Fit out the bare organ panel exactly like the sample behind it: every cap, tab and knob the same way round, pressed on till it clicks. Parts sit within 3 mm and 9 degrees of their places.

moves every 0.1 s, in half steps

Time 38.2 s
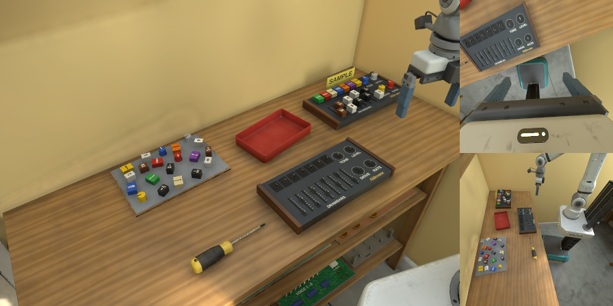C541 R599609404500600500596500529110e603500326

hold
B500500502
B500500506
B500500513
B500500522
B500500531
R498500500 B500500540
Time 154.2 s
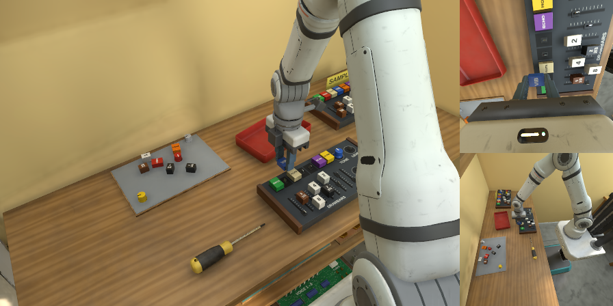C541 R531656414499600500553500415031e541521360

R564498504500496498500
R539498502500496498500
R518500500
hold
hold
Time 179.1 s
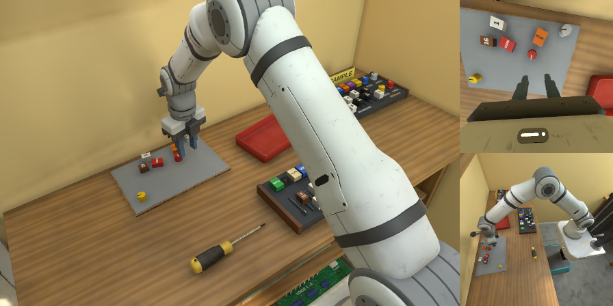C541 R463657431495600505569499573033e505541367

R379516527503548503500
R388522523503544503500
R402522520503540503500
R428518516502530502500
R449512511500520502500
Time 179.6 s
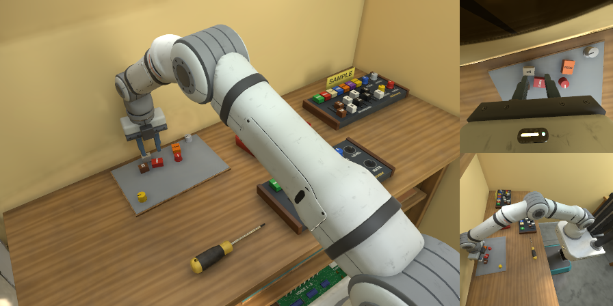C541 R434662437496600509591500541033e491560369

R475506506500510502500
R488502503
hold
R500500500500500500500
hold
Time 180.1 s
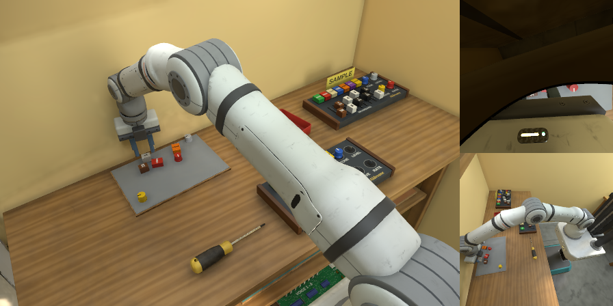C541 R430663438496599509593500536033e489564370

hold
R500508498
R500518498
R500526498
R500526500
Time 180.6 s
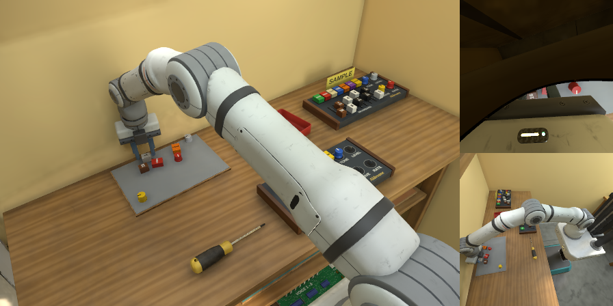C541 R430667438496599509593500536033e488566370

R500522500
R500516500
hold
hold
R502498500500500500467
R502500500
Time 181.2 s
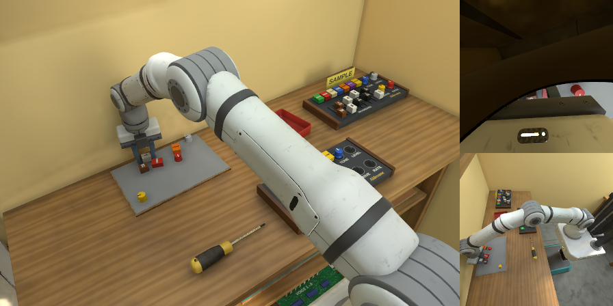C541 R430669438496599509593500536033e488568371

hold
R500500500
hold
hold
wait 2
R500486500
